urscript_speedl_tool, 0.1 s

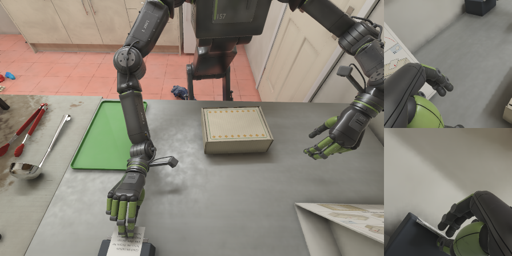R -151 508 94, -5 47 -88, -1 -88 -47, 6, tips 15 37 125, 24 59 126, 6 56 126, -10 40 67, -22 39 60. L 358 448 310, -31 94 15, 47 1 88, 54, tips 15 -12 125, 24 -81 125, 7 -81 125, -10 -40 66, -22 -39 59. Base. Camera 588, 0 77 63, 100 -1 0

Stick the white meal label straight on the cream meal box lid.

speedl(in_tool([0.000, 0.000, 0.000, 0.00, 0.00, 0.00]), a=5) # right
rq_move(255) # right
set_thumb([0.000, 0.018, 0.001]) # right
set_index([0.000, -0.032, 0.003]) # right
set_middle([0.000, -0.021, 0.000]) # right
set_ring([0.000, 0.000, 0.000]) # right
set_little([0.000, 0.000, 0.000]) # right
speedl(in_tool([0.000, 0.000, 0.000, 0.00, 0.00, 0.00]), a=5) # left
rq_move(113) # left
set_thumb([0.000, 0.000, 0.000]) # left
set_index([0.000, 0.000, 0.000]) # left
set_middle([0.000, 0.000, 0.000]) # left
set_ring([0.000, 0.000, 0.000]) # left
set_little([0.000, 0.000, 0.000]) # left
set_base([0.000, 0.000, 0.00])
